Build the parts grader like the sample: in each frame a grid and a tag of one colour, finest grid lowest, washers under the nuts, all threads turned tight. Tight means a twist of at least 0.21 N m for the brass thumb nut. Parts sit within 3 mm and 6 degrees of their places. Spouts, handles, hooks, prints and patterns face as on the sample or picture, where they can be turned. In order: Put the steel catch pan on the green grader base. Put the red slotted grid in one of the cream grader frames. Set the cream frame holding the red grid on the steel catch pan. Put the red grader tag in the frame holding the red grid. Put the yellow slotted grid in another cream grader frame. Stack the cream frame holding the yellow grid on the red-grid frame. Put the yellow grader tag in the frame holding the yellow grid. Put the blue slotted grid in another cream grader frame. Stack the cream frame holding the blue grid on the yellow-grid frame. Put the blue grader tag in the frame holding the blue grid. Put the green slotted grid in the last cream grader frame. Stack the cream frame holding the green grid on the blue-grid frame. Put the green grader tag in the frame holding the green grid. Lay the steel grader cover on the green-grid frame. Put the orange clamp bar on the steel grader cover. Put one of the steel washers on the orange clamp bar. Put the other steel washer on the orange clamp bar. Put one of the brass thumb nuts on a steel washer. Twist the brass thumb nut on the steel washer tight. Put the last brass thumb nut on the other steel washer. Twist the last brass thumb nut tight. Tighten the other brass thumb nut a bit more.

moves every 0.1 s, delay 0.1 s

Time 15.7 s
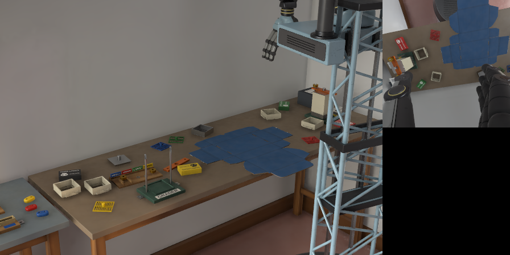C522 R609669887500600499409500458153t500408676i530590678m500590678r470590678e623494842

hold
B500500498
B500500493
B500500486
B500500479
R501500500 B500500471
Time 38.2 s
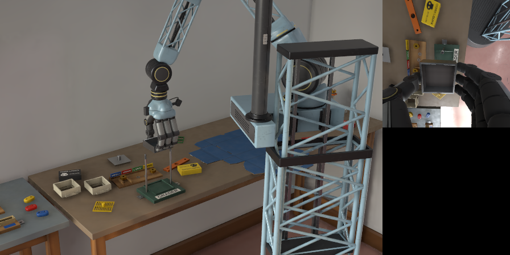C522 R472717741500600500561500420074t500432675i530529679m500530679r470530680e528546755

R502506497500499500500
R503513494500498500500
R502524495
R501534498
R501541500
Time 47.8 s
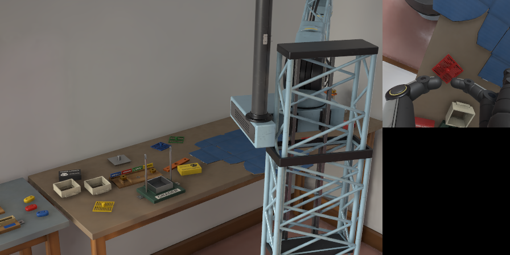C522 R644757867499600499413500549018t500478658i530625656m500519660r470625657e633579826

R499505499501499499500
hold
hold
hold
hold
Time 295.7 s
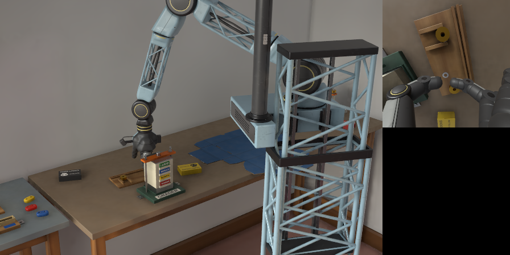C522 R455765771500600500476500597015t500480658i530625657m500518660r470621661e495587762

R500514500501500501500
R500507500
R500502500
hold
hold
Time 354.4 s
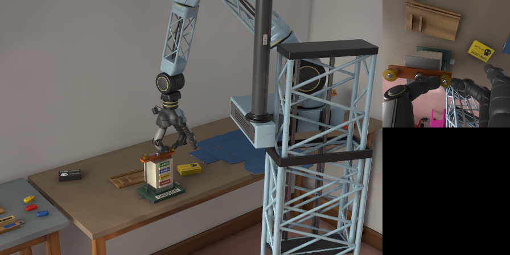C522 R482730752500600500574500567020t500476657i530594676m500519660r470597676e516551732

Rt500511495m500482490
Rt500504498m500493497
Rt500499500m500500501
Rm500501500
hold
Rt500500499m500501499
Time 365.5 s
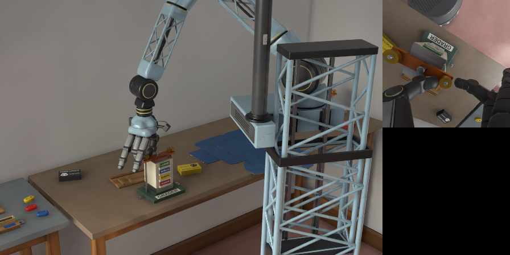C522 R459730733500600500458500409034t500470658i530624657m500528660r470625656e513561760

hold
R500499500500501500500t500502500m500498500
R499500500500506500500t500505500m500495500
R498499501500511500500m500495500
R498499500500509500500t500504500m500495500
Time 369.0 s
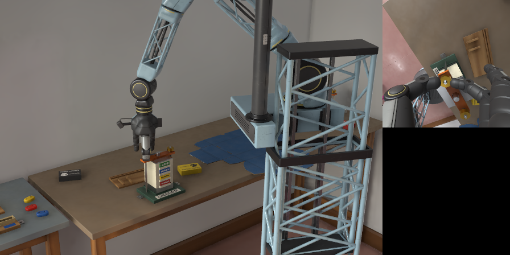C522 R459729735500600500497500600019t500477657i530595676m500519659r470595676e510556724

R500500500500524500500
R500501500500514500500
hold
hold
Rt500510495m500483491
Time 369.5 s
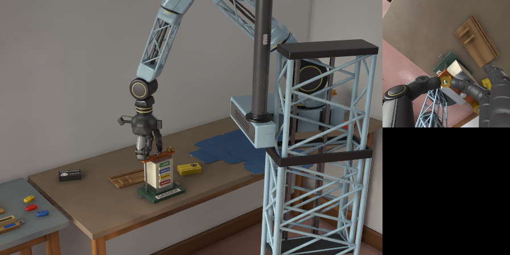C522 R459729735500600500520500598019t500477657i530595676m500518659r470596676e510557720

R500501500500500500500t500503498m500494497r500499500
Rt500499500m500500501r500501500
Rm500501500r500501500
Rt500499500r500499500
Rt500499500m500501499r500499500
Rt500497500m500503500
Rt500493501i500510495m500507500r500509496
R501500500t500493501i500519490m500507500r500512494
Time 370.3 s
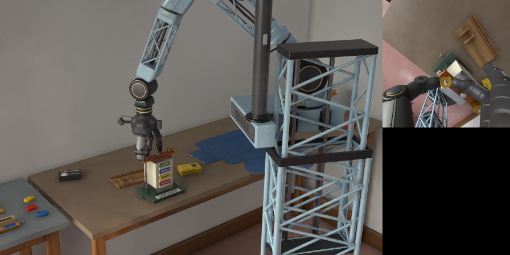C522 R459729735500600500520500598025t500474657i530595676m500522659r470597675e510557720

Rt500497501i500520488m500504501r500521486
Rt500501500i500515490r500518486
Ri500510492r500513490
Rt500501500i500508493r500507494
Ri500505496r500504497
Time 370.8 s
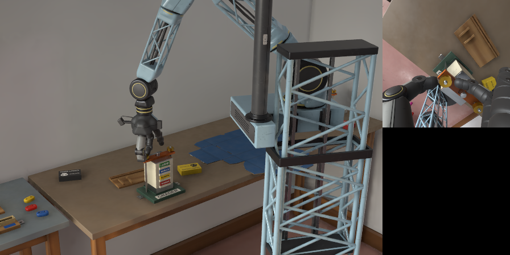C522 R459729734500600500520500598034t500471657i530619662m500527660r470622659e510557720

hold
Ri500505496
Ri500502498
R500500500500498500500
R500500500500488500500i500501499
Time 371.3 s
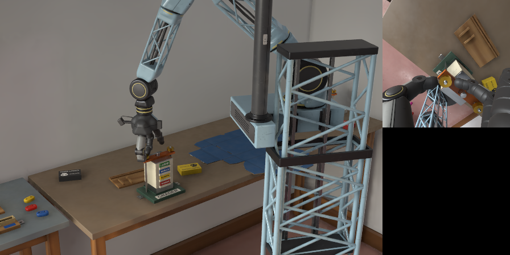C522 R459729734500600500519500598034t500470658i530623659m500527660r470625657e510557720

R500500500500475500500i500503497
R500499500500462500500
R499499500501454500500
R499500500501450500500
R499500500500449500500
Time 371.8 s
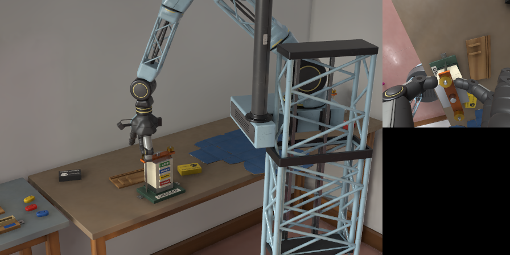C522 R458729734500600500463499593034t500470658i530622659m500527660r470625657e510556726

R500500500500449500500
R500500500500449500500
R500500499500449500500
R500500499500449500500
R501500500500449500500
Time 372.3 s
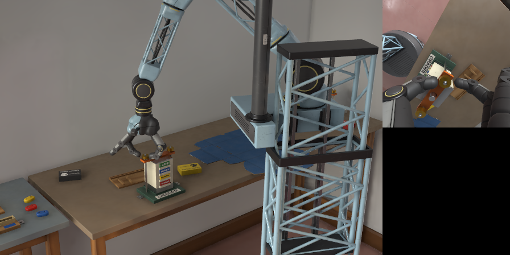C522 R458730734500600500402500518034t500470658i530622659m500527660r470625657e511557741

R501500499500450500500
R500500500500457500500
R500500500500467500500
R501500500500481500500
hold
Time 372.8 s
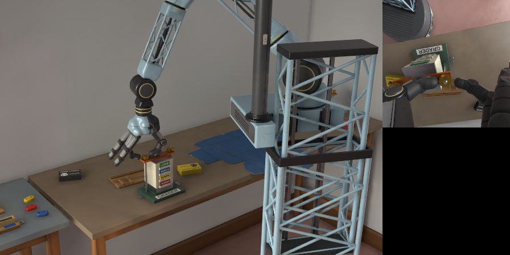C522 R458730734500600500412499452034t500471658i530622659m500527660r470625657e512558751

hold
hold
R500500500500516500500t500503501i500502498m500496500
R500500501500528500500t500505500m500495499
R499500500500523500500m500495500
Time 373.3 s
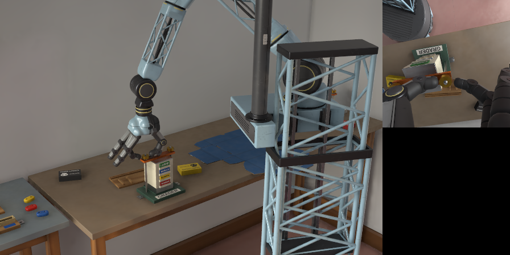C522 R458730734500600500405500470029t500473658i530622660m500525660r470625657e512558748

R500500500500510500500t500499500m500495500
Rm500495500
Rm500495500
Rt500506497i500502498m500492496r500497502
R501500499500501500500t500512495i500498501m500485491r500493506
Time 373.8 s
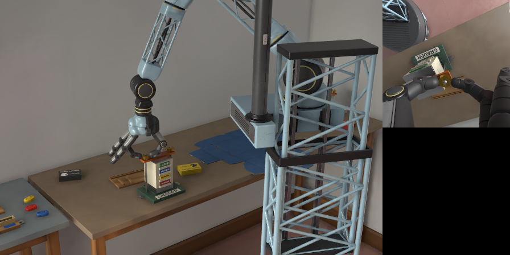C522 R458730734500600500402500478025t500472658i530621660m500520661r470625657e512558747

R501500499500508500500t500516492i500495504m500478486r500493506
R501499500500516500500i500493505r500492506
R500499500500525500500t500515493i500495504m500477487r500492506
R500499500500531500500t500515493i500497502r500492506
R500500500500535500500i500499500m500477487r500492505
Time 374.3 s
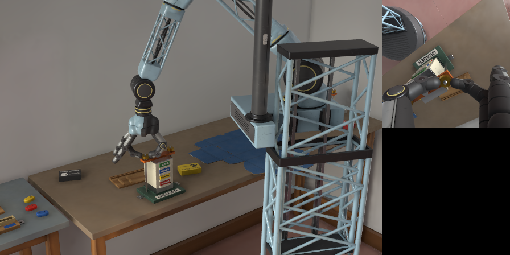C522 R458730734500600500400500504020t500475657i530609670m500518659r470613666e511557744

R500500501500535500500r500492505
R500500501500530500500i500501499r500492505
R500501501500523501500r500492505
R501501501500514501500
hold
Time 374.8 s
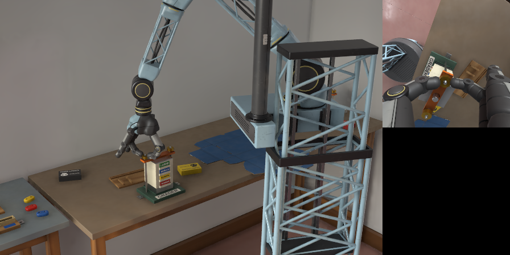C522 R458729734500600500414500552020t500476657i530603674m500518660r470600675e511556736

hold
R501501501500518500500
R501501501500531500500
R500501501500526500500
R500501500500512500500
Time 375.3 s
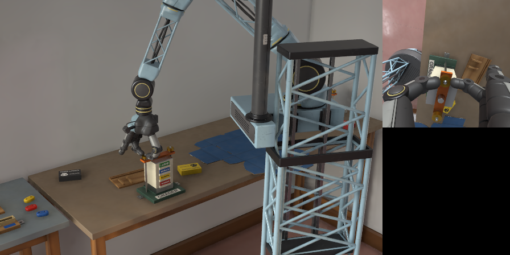C522 R458729734500600500432500574020t500476657i530603674m500519660r470599675e511556732

hold
hold
Rt500511495i500504497m500481490
R500502500t500504498i500502499m500493497
Rt500499500i500501500m500499500
Rm500501500
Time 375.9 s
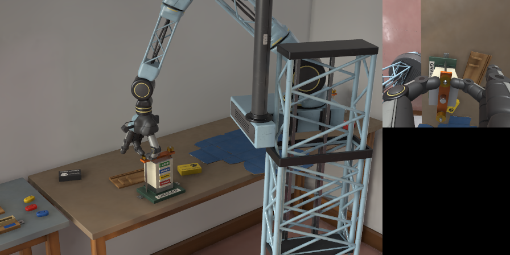C522 R458729734499600500434500575020t500475657i530602674m500519660r470599675e511556732

Rt500499500
Rt500499500i500499500m500501500
R501501501t500497500i500504498m500504500r500505497
Rt500494501i500511493m500508500r500512493
Rt500494501i500515490m500508500r500517489
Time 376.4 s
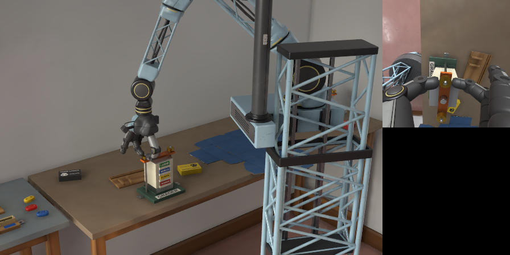C522 R458730734500600500435500576029t500472657i530607671m500524660r470604672e510556732

Rt500497501i500510493m500503500r500517488
Rt500501501i500507494
Ri500506495r500508493
Rt500502500m500499500r500505495
hold
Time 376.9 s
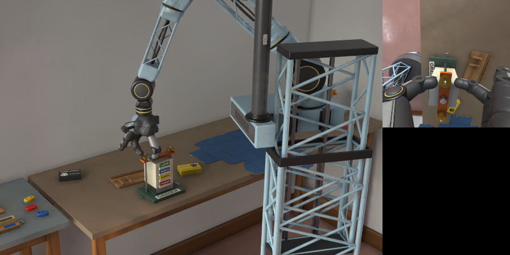C522 R458730734500600500435500576034t500470658i530618663m500527660r470622659e510556732

Rt500501500i500505496r500503498
R500498500t500498500i500505496m500502500
R500490500t500495500i500505496m500506500e506494503
R501480500t500491502i500503497m500509502
R503467498t500489507m500511507
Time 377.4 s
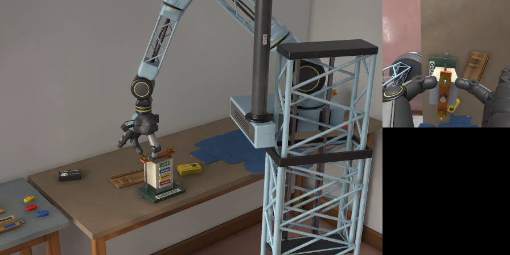C522 R458726734500600500435500576042t500466658i530623658m500532661r470625657e513554732

R505458495t500492508m500509509
R507453491m500505506
R509456489
R508467490500500499500t500499501
R505478493
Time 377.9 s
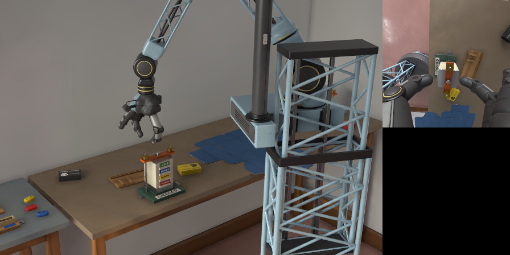C522 R461706731499600500435499576059t500458667i530624657m500541669r470625657e526542730

R502489497t500500499
Rt500500499
hold
hold
hold
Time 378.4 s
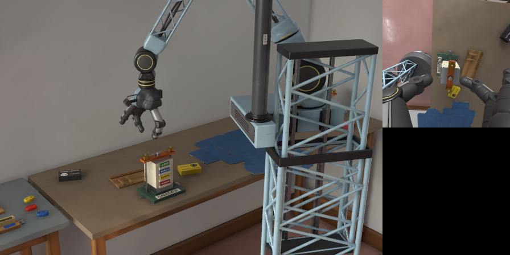C522 R462702730500600500435500576060t500458667i530624657m500541669r470625657e531539729

hold
hold
hold
hold
hold
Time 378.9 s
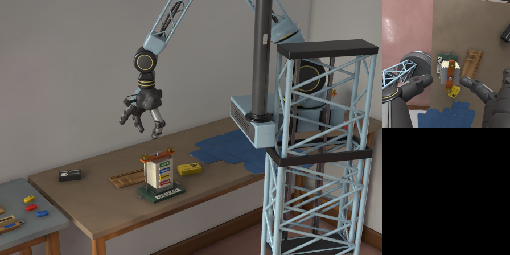C522 R462702730500600500435500576060t500458667i530624657m500541669r470625657e531539729

hold
hold
hold
hold
hold
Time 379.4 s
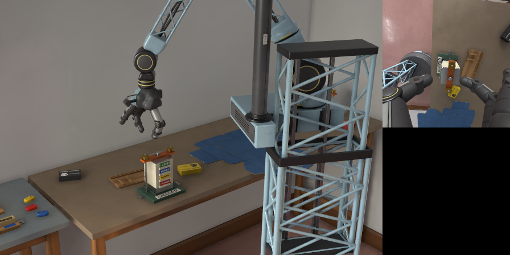C522 R462702730500600500435500576060t500458667i530624657m500541669r470625657e531539729

done
